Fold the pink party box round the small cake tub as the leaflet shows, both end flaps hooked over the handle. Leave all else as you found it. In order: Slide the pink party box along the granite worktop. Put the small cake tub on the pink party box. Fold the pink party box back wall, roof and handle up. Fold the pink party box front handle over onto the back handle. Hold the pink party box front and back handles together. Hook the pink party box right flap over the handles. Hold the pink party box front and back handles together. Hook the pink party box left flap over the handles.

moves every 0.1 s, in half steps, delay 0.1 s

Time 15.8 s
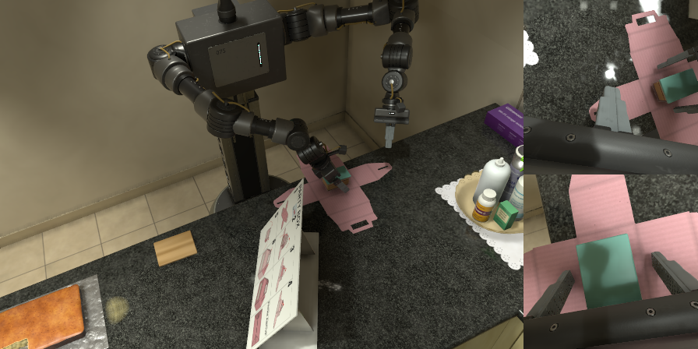C546 R540799523547587516533500405106e449718523 L581769528488584447402499520000e606694622

L496498503
hold
hold
hold
R461502488494500515500 L496490498493528505500
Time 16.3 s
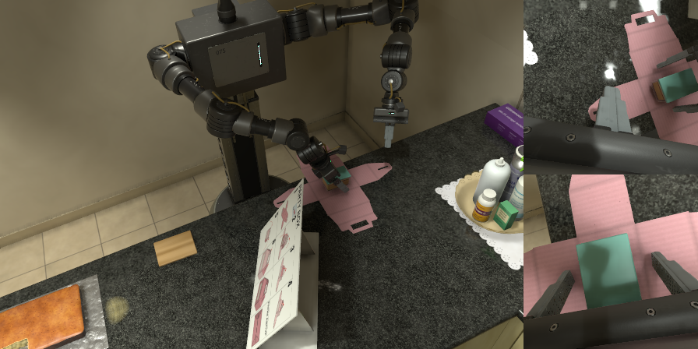C546 R540799523547587516533500405106e449718523 L581769528488584447402499520000e606694622

R425502475489500533500 L495480497486558508500
R402500467485500544500 L496474500483574511500
R401498469486500547500 L495474502482578513500
R399498468486500547500 L495476502482576513500
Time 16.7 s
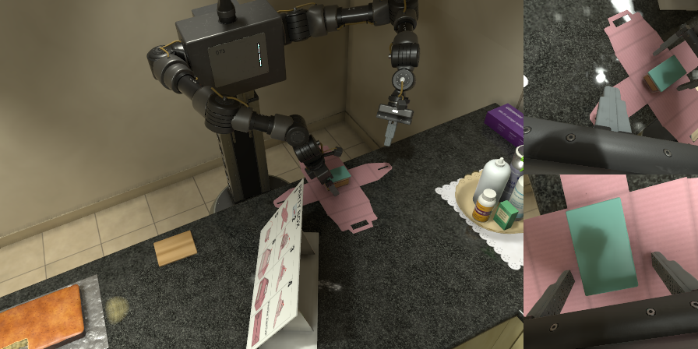C546 R528799519532594511532500405106e449712523 L580765528468580448413497549000e607696625

R402500467485500544500 L494476499481572510500
R420510472489500533500 L494482499487548507500
R442520482493500521500
R468526492
